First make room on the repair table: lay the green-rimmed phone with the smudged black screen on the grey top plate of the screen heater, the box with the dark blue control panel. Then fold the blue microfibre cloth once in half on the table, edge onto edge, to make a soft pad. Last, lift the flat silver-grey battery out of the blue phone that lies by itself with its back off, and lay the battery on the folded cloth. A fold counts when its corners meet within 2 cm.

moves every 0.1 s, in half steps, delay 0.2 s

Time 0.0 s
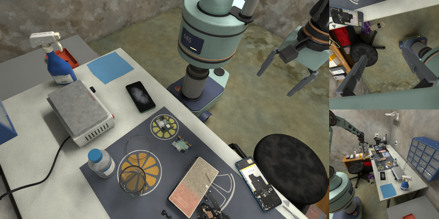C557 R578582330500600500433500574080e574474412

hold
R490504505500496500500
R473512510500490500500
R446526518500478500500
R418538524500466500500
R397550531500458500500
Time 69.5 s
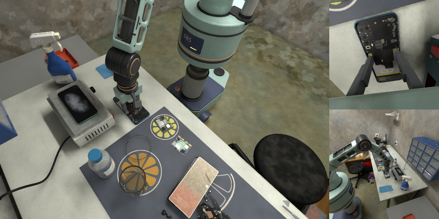C557 R475645346500600500425500434050e504513401

R502498501500500500496
hold
hold
hold
hold
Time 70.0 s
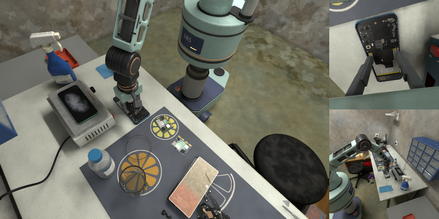C557 R475644346500600500425500434046e504513401

hold
R501500503
R503502503
R503504503500498500500
R502506501
R502506501
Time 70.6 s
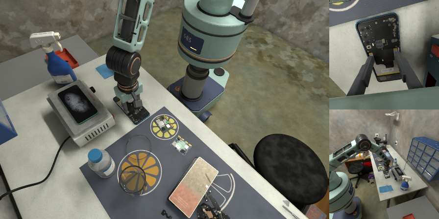C557 R475645347500600500425500433046e504513401

hold
hold
R500504500
hold
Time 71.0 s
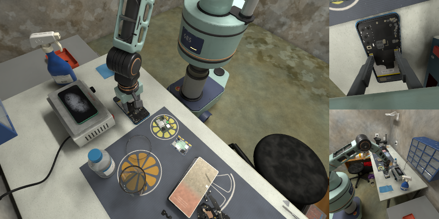C557 R475645347500600500426500433046e504513401

R498502499
hold
hold
R499504497
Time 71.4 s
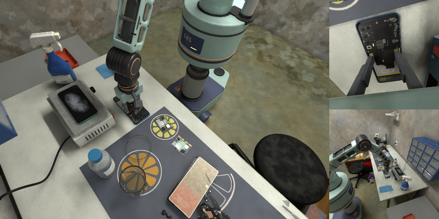C557 R475645347500600500426501433046e504513401

hold
hold
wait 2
R497504501
R497506501
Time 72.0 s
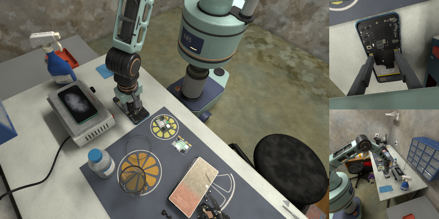C557 R475645346500600500426500433045e504513401

hold
hold
R500508500500500500497
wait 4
R499506502
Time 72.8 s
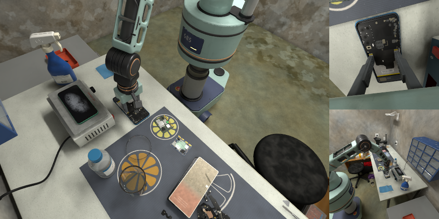C557 R475645346500600500426500433044e503514401

hold
hold
R499504502
R500502500
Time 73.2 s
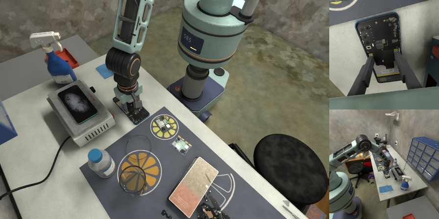C557 R475645346500600500426500433044e503513401

hold
R500500500
R497498501
R497498501
R499496502
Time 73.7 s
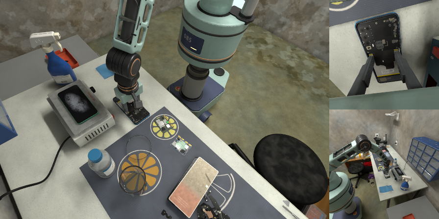C557 R475645346500600500426500433042e504513401

R502492501
hold
hold
hold
